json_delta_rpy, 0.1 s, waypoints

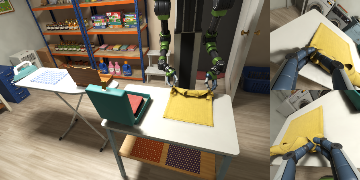R 397 -125 66, 82 17 -54, -6 -92 -38, 0, tips 0 -10 144, 12 3 145, -12 3 145. L 436 155 66, 83 -12 -55, 14 -90 41, 0, tips 0 4 144, 12 -8 146, -12 -7 146. Base. Camera 1514 -123 846, -78 -23 -58, -20 97 -12

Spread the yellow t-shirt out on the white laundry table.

{"right": {"position": {"x": 10.8, "y": -1.6, "z": 14.4}, "rotation": {"roll": 0.5, "pitch": -3.5, "yaw": -0.5}, "thumb": {"thumb_x": 0.0, "thumb_y": 28.5, "thumb_z": -17.1}, "index": {"index_x": 0.0, "index_y": -20.5, "index_z": -12.4}, "middle": {"middle_x": 0.0, "middle_y": -22.4, "middle_z": -13.0}}, "left": {"position": {"x": 10.8, "y": -1.6, "z": 14.4}, "rotation": {"roll": -0.1, "pitch": -0.2, "yaw": 0.0}, "thumb": {"thumb_x": 0.0, "thumb_y": -27.6, "thumb_z": -18.7}, "index": {"index_x": 0.0, "index_y": 22.4, "index_z": -11.8}, "middle": {"middle_x": 0.0, "middle_y": 21.7, "middle_z": -11.6}}, "base": {"forward": -0.3, "left": 0.0, "turn_left": 0.0}}
